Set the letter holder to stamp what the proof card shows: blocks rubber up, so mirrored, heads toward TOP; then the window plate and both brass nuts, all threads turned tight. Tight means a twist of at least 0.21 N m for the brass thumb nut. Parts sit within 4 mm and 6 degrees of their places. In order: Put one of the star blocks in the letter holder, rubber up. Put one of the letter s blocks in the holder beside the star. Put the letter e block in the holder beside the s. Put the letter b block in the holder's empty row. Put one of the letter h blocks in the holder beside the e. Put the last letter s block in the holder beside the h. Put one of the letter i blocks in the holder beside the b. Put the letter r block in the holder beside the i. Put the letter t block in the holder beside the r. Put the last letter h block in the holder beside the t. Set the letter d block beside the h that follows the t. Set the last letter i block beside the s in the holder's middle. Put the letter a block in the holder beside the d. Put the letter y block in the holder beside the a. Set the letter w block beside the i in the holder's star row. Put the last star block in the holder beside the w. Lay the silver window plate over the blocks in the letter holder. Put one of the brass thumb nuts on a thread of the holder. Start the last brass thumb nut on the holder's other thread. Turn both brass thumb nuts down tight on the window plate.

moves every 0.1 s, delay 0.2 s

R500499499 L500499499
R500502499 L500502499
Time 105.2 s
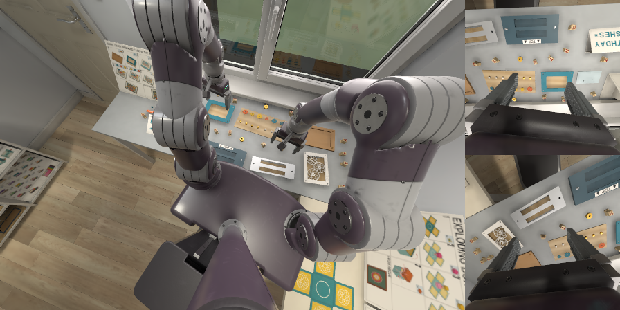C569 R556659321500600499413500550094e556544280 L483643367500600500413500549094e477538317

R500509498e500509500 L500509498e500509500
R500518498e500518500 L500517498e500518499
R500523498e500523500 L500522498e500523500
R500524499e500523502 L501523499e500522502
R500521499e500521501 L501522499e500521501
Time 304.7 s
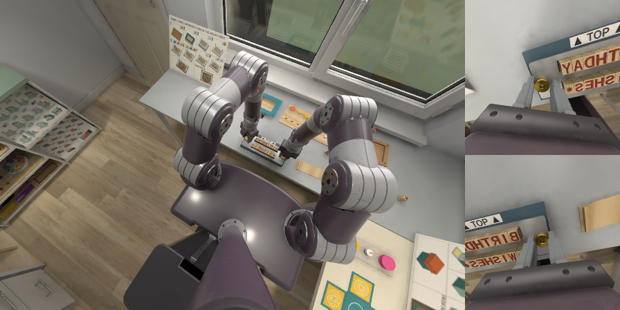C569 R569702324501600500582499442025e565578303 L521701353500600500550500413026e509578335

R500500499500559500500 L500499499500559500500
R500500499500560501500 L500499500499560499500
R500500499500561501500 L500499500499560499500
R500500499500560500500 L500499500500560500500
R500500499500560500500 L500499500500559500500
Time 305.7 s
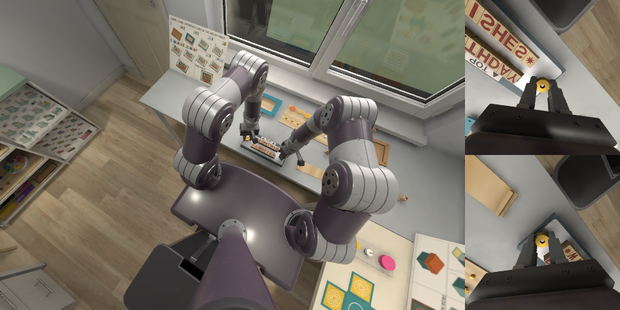C569 R569702324500600500407500462026e565578303 L520701352500600500400500504026e509577336

R500500499501560501500 L500499500500560500500
R500500499501560500500 L500499500500560499500
R500500499500560500500 L500499500500560499500
R500500499500560501500 L500499500500560500500
R500500499501560501500 L500499500500560500500
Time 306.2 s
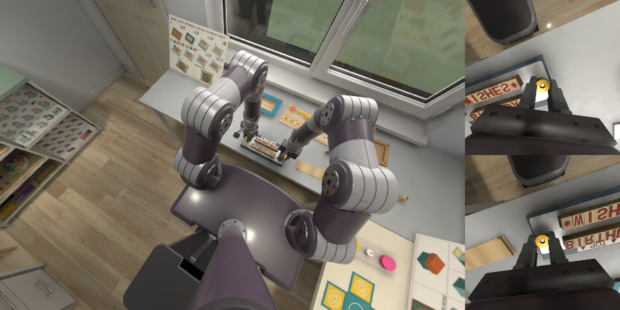C569 R569702324501600500425500566026e565578303 L520701352500600500461500592026e509577335

R500500499501560500500 L500499500500560500500
R500500499500560500500 L500499500500560499500
R500500499500560500500 L500499500500560499500
R500500499501560500500 L500499500500560500500
R500500499501559500500 L500499500500559500500
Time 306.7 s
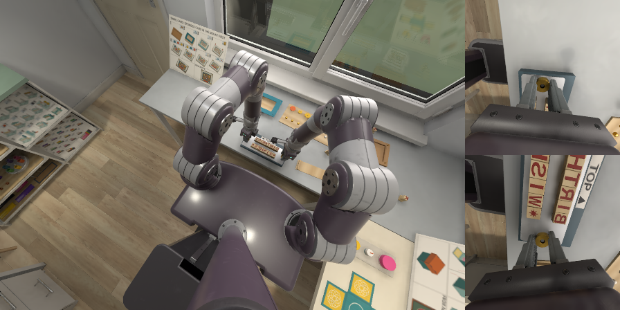C569 R569702324500600500516500599026e565578303 L520701352500600500556501583026e509577335

R500500499500553500500 L500499500500553499500
R500500499500539500510 L500499500500539499510
R500500499500508500500 L500499500501507500500
R500500499500475500500 L500499499501474500500
R500499499500453500500 L500499498500453500500
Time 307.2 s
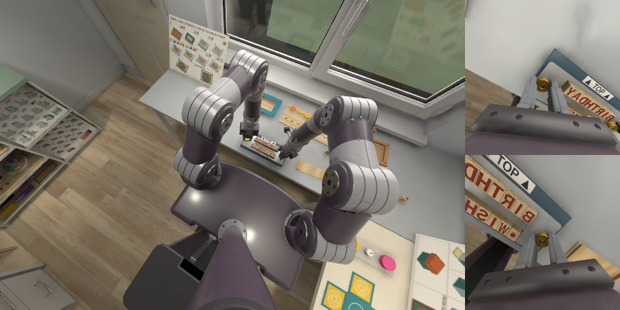C569 R569702324500600500595500531036e565578302 L520701352500600499599500488034e509577335

R500499499500443500500 L500499499500444500500
R500499499500440500500 L500500499500440500500
R500499499500441500500 L499500499500440501500
R500499500500440500500 L499499499500441501500
R500499500500440500500 L500499499501440501500
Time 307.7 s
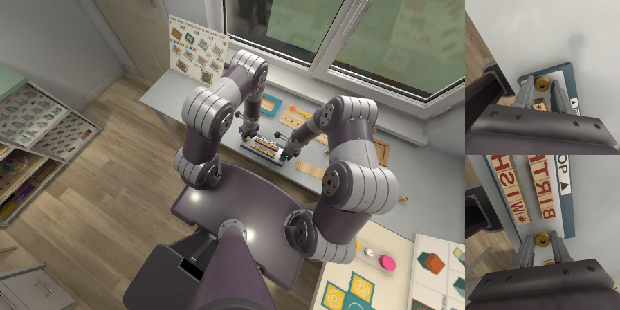C569 R569702324500600500544500590036e565578302 L520701352500600500578500563036e509577335

R499499499500440500500 L500499499501439500500
R499499499500440499500 L500499499500440500500
R500500499500440499500 L500499499500440500500
R500500499499440500500 L500500499500440501500
R500499499499440500500 L500500499500440501500
